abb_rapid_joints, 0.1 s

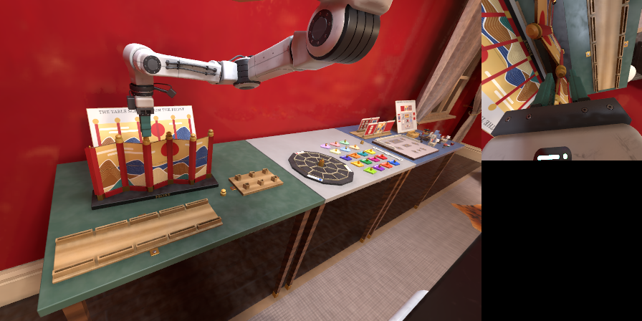R joints 7 67 -91 106 68 -96 12, 729 332 262, 1 -1 -100, -100 7 -1, 31. Torso joints 599. Base. Camera -22 456 570, 72 -51 -47, -52 -85 13
MoveAbsJ [7.4,67.5,-90.9,106.4,67.6,-95.7,12.0], vmax, fine, tool0;
g_MoveTo 30.7;
Set_torso [598.7];
Set_base [0.0,0.0,0.0];

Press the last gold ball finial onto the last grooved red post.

MoveAbsJ [8.2,68.1,-89.1,110.4,69.8,-98.5,14.5], vmax, fine, tool0;
g_MoveTo 33.7;
Set_base [0.1,-0.1,0.0];
